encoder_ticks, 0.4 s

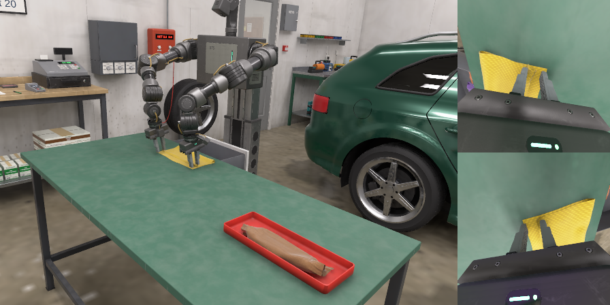R joints 79 2 -117 63 -62 13 74, 522 -60 822, -18 8 -98, -97 16 19, 26. L joints 81 12 -122 57 -63 20 40, 563 208 822, -20 -2 -98, 97 -16 -20, 26. Torso joints 814. Base. Camera 1719 1245 1389, -77 -56 -31, -60 80 5
2948,2067,721,2766,1347,2201,2890,26,2970,2182,654,2698,1332,2272,2507,26,814,0,0,2048

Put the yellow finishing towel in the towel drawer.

2956,2045,688,2701,1365,2237,2862,26,2964,2144,633,2604,1340,2313,2469,26,814,0,0,2048
